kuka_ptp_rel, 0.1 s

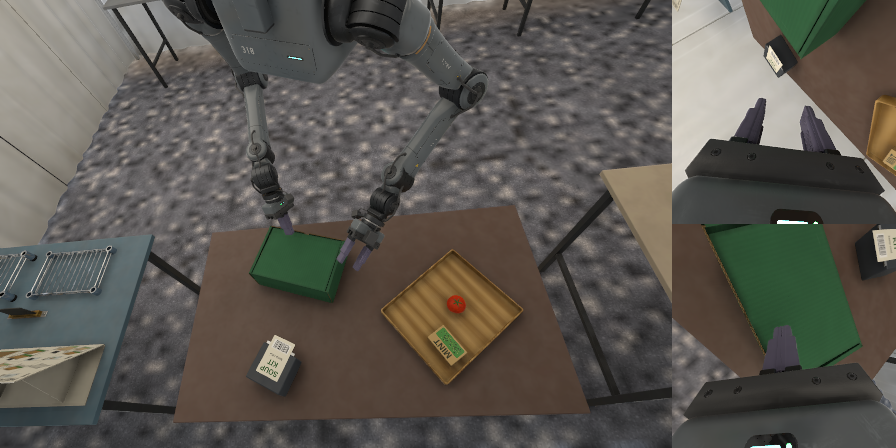R joints -26 9 -29 101 -6 -42 124, 274 -13 152, 37 40 -84, 93 -8 36, 0. L joints -39 29 -19 104 14 3 68, 322 250 212, 88 -20 -44, -19 70 -69, 50. Torso joints 750. Base. Camera 656 518 1107, -41 -34 -84, -44 89 -14

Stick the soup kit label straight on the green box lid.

R: PTP_REL {A1 1.47, A2 -1.33, A3 2.96, A4 -0.60, A5 -6.37, A6 -1.08, A7 4.69}
R: GRIP(0.3)
L: PTP_REL {A1 3.38, A2 -0.36, A3 0.45, A4 -1.72, A5 -3.68, A6 -1.44, A7 4.64}
